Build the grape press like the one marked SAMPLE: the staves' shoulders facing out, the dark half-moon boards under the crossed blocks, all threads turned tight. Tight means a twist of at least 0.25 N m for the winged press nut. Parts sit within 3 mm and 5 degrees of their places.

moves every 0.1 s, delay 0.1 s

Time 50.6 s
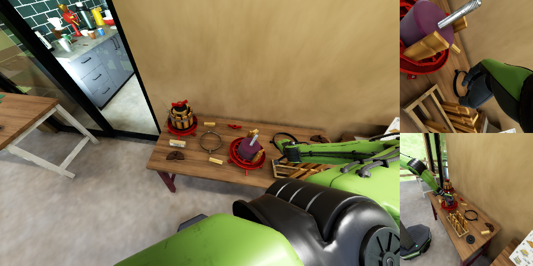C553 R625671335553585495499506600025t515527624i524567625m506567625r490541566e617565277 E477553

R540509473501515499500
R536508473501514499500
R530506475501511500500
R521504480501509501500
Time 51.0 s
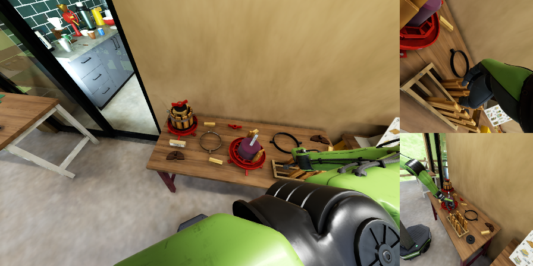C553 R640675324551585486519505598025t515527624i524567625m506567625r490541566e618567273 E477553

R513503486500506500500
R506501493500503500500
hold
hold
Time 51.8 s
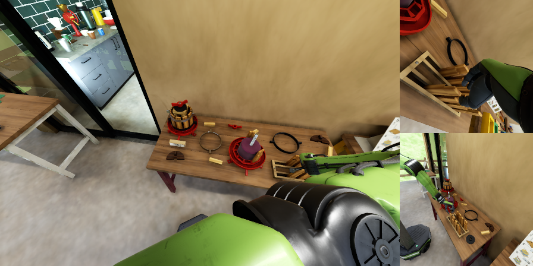C553 R645677319547587483525506597025t515527624i524567625m506567625r490541566e618566272 E477553

R500506500499498507500
R500505500499497507500
R500505500499497507500
R501505500500498506500
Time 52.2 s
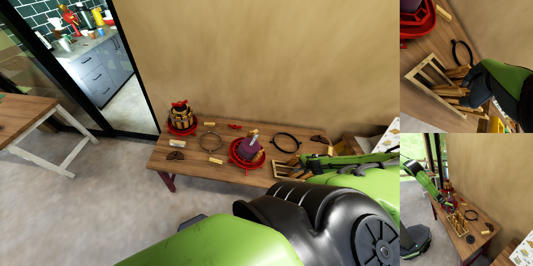C553 R645680319539591482521510597025t515527624i524567625m506567625r490541566e618567271 E477553

R501507500501498505500
R500508499502498503500
R500509499503498502500
R500509500
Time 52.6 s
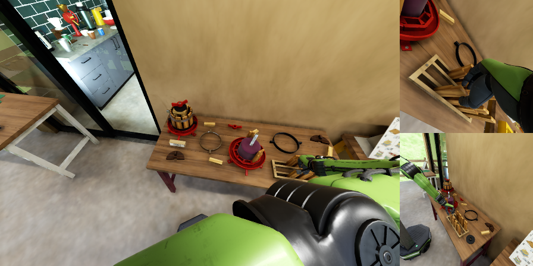C553 R645683319534593485518509598025t515527624i524567625m506567625r490541566e619572265 E477553

R499509500502499500500
R499506501
hold
hold
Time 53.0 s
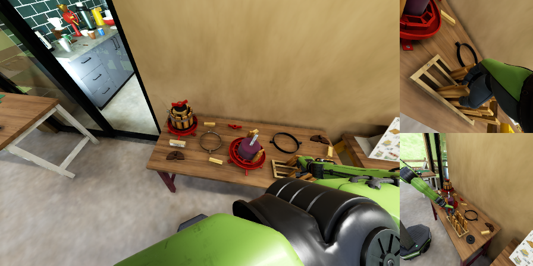C553 R645685319535593487517507598025t515527624i524567625m506567625r490541566e618577261 E477553

R500500500t500505500i499497500m500497500
Ri499496500m500496500
Rt500505500i500496500
Rt500505500i500496500m500496500
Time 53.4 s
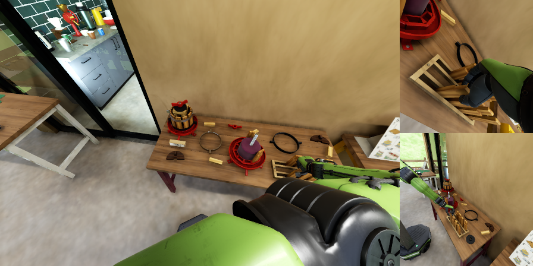C553 R645685319535593487517507598018t515531624i523563625m506564625r490541566e618577261 E477553

Rt500504500i500496500m500496500
Rt500504500i500496500m500496500
Rt500505500i500495500m500496500
Rt500505500i500495500m500496500
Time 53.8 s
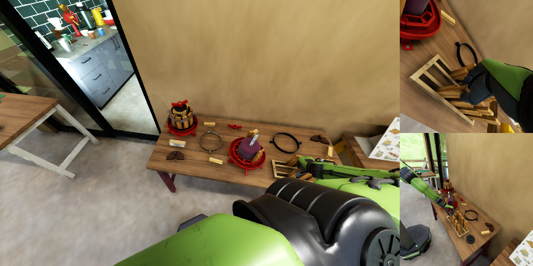C553 R645685319534593487517507598009t515535625i524559625m506560625r490541566e618577261 E477553

Rt499500500i500499500m500496500
Rt500503499i500499500m500500499
Rt501509497i499497499m500499499r500500499
Rt501514495i499495498m500497498r500500497
Ri499494498m500495498
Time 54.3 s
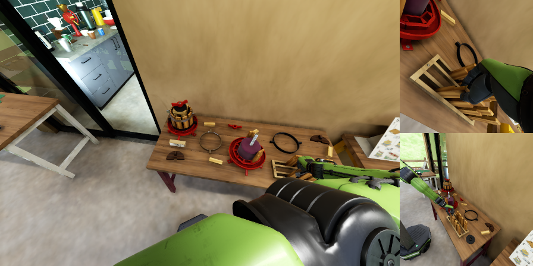C553 R645685319535593487517507598007t515537625i524558626m506559625r490541565e618577261 E477553

Ri499493497m500494498r500500497
Rr500500497
hold
Rr500500497
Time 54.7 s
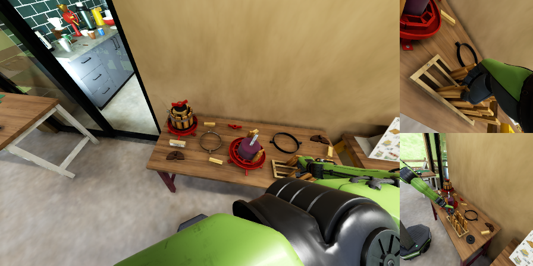C553 R645685319535593487517507598005t515537624i524558625m506558625r490541561e618577261 E477553

R500498500
R500494501r500501497
R500489502498501500500
R499487503
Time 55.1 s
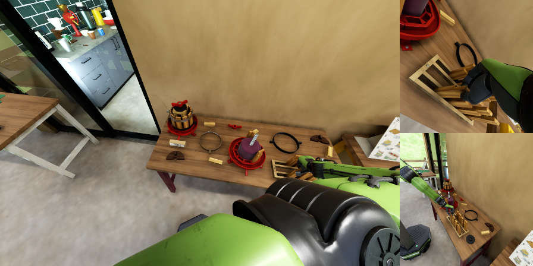C553 R645683320534593486517508598005t515537624i524558625m506558625r490542558e619574264 E477553

R498487504497501499500r500501498
R495491502498501497500
R493493501499501495500
R491495499500501494500
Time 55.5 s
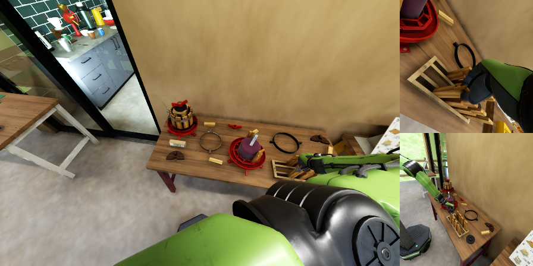C553 R644679321538591483519510598005t515537624i524558625m506558625r490542556e618567271 E477553

R489495500500500493500
R485494505502500495500
R480493513504500497500
R474493522507501500500
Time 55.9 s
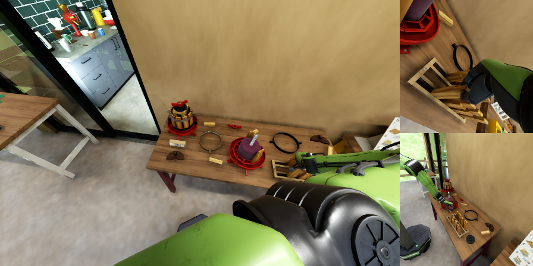C553 R638677323544589486520506598005t515537624i524558625m506558625r490543556e618566274 E477553

R470492528509501502500
R473487536511502502500
R480483541513505500500
R489480544513509497500t502511496r500501500
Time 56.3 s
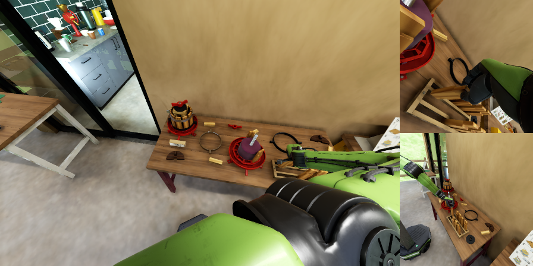C553 R628672337543590497524492597005t515537624i524558625m506558625r490543556e618573270 E477553

R497480543512512496500
R501480539510515496500
R502482535507517497500
R497486531504518498500
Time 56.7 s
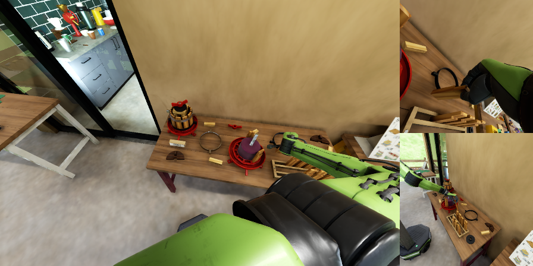C553 R628665353547588501542477588005t515537624i524558625m506558625r490543556e612591269 E477553

R490489528500518501500
R479493525497517504500
R469495524495515507500
R459495524493512510500
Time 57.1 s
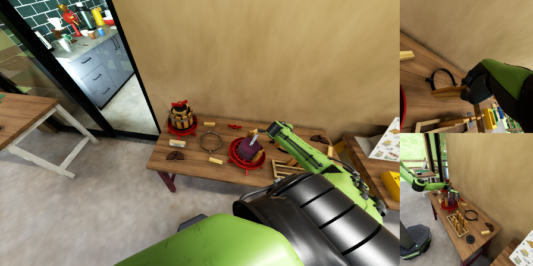C553 R620663363541590486563483575005t515537624i524558625m506558625r490543556e597606279 E477553

R454494523492508511500
R455493521492505510500
R460492517493503509500
R468492513495501507500
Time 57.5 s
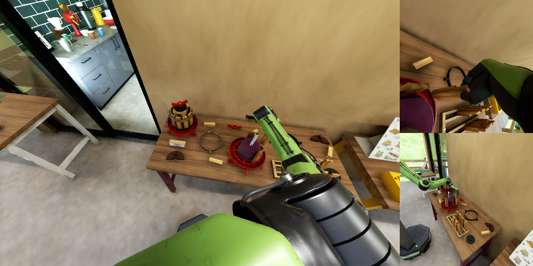C553 R602661371526593473571501570005t515537624i524558625m506558625r490543556e582612293 E477553

R477494509496500505500t502511497m499494497
R488496505498500503500
hold
R500500500
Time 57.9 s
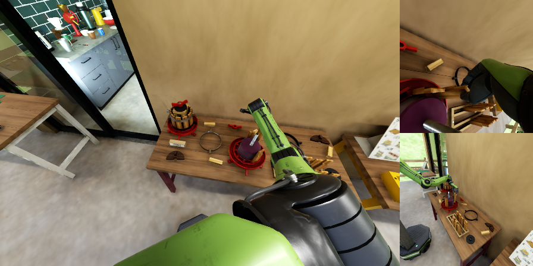C553 R595659374521593469571507570005t516537624i524558625m506558625r490543556e578612297 E477553

hold
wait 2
R500502500
R500507500e500507500
R500513499e500514500
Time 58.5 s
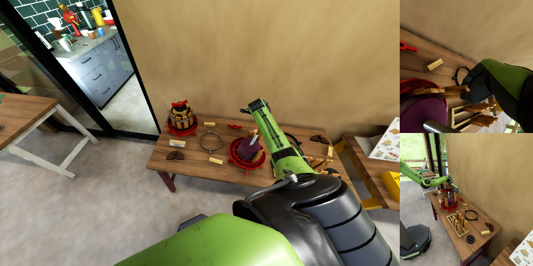C553 R595659374521593470571507570005t516537624i524558625m506558625r490543556e578613297 E477553

R499514500e500516500
R500508500e500509501
hold
hold
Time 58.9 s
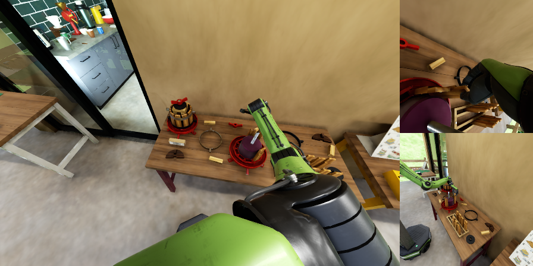C553 R595659374521593469571507570005t516537624i524558625m506558625r490543556e577612297 E477553

hold
R499500500
hold
R499502499
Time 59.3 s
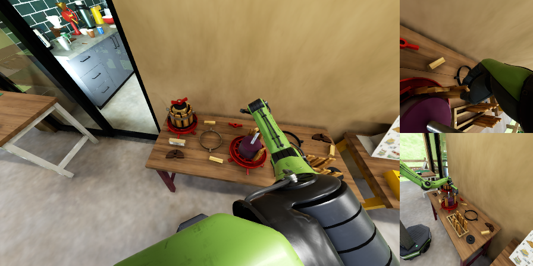C553 R595659374521593470571507570005t516537624i524558625m506558625r490543556e577612297 E477553

R499505497501501500500
R498507496
R498506497501501500500
R498503498
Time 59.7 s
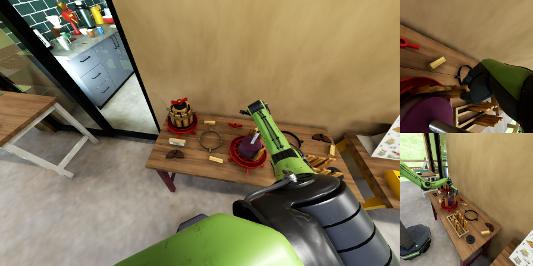C553 R595661373521593470572506570005t516537624i524558625m506558625r490543556e578613296 E477553

R499501499
hold
R500500500500500500500
hold
R500502500e500503500
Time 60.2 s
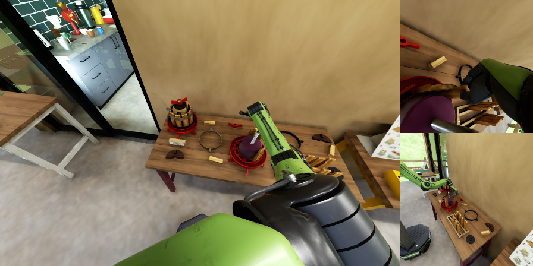C553 R595662372520593471572506569005t516537624i524558625m506558625r490543556e578613295 E477553

R500507500e500508500
R500509500t501511496e500510500
R500506500e500507500
hold
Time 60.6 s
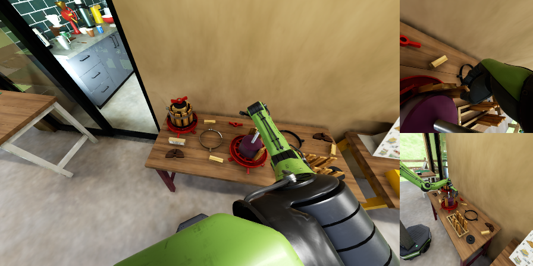C553 R595662372520593470572506569005t516537624i524558625m506558625r490543556e578613295 E477553

hold
R499505500
R499510500500500501500t500508498i499495499m500496498
R499509499t500503499i500498499m500499499
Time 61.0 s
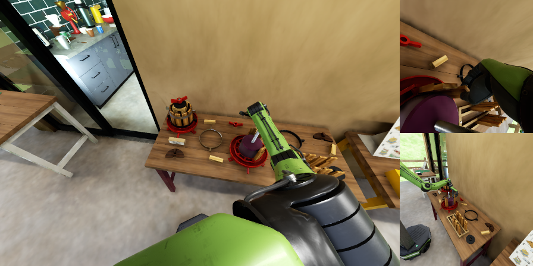C553 R595664372520594471572507569006t516537624i524558625m506558625r490543556e577614295 E477553

R500504500t500499500i500501500m500501500
Rt500498500i500502500m500502500
Rt500497500i500504500m500503500
Rt500496500i500505500m500505500
